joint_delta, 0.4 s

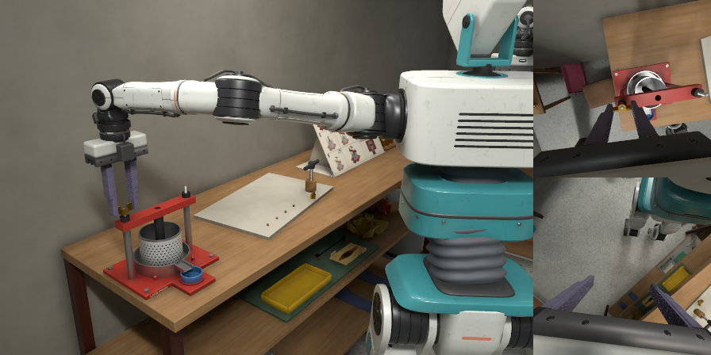R joints 122 50 -89 115 -60 104 -110, 350 -200 351, 0 0 -100, 0 100 0, 128. L joints 69 127 -84 61 -74 86 -13, 1 783 203, 0 0 -100, 79 -61 0, 41. Torso joints 391. Base. Camera -948 401 645, 93 5 -36, 6 -100 0

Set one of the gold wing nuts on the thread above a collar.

R500499500500500500500500 L509499499500493503283513 B500500500
